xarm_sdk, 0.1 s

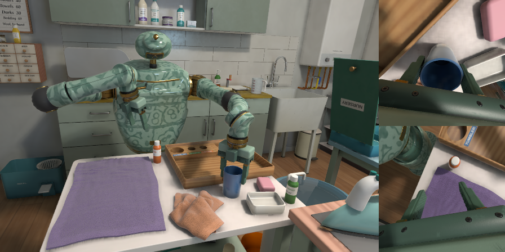R 384 -109 182, -18 23 -96, 81 59 -1, 66. L 683 173 67, 0 0 -100, 81 59 0, 67. Base. Camera 1315 -214 495, -89 31 -32, 32 95 4
right.set_servo_cartesian([384.4, -109.0, 181.9, -179.6, -17.1, 125.9])
right.set_gripper_position(512)
left.set_servo_cartesian([683.3, 173.2, 67.5, 180.0, -0.2, 126.4])
left.set_gripper_position(516)
base.move(0.0, 0.0, 0.0)

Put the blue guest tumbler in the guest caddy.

right.set_servo_cartesian([384.5, -109.0, 181.8, -179.6, -17.1, 125.9])
left.set_servo_cartesian([684.0, 173.2, 68.7, 180.0, -0.3, 126.4])
left.set_gripper_position(410)
base.move(0.0, -0.1, 0.0)
